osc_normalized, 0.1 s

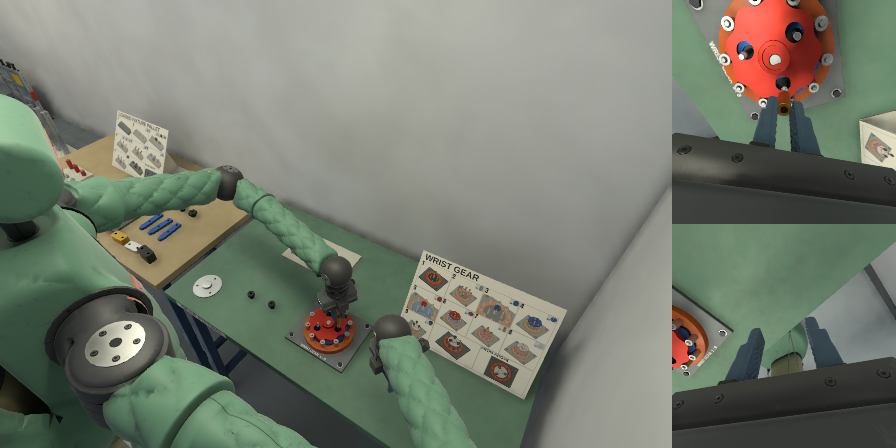R 529 -398 182, 0 0 -100, -33 -94 0, 48. L 596 -146 132, 0 0 -100, 95 -32 0, 15. Base. Camera 122 -678 1159, 50 55 -67, 73 -69 -3

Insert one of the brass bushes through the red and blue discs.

[0.000, 0.000, 0.000, 0.000, 0.000, 0.000, 0.13, 0.001, 0.000, -0.015, 0.000, 0.000, 0.000, 1.00, 0.000, 0.000, 0.000]
